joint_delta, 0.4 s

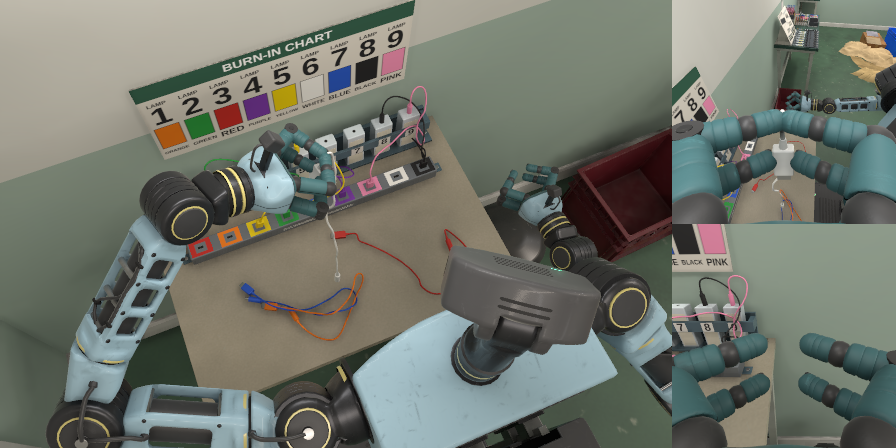R joints -49 26 16 125 52 7 68, 420 -363 978, 100 0 -9, 1 -100 0, 21, tips 19 -19 109, 19 19 109, -19 19 109, -19 -19 109. L joints 112 71 -66 119 145 -59 70, 352 84 1411, 15 -92 -37, -99 -16 0, 0, tips 19 4 108, 19 -6 108, -19 -13 108, -19 13 108. Torso joints 772. Base. Camera -38 223 2125, 39 -14 -91, -37 -93 -1

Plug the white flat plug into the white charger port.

R498510501494504508507500i500500500m500500500r500500500 L504490498500492505509500t500486487i500520479m500521480r500480481 B500479500
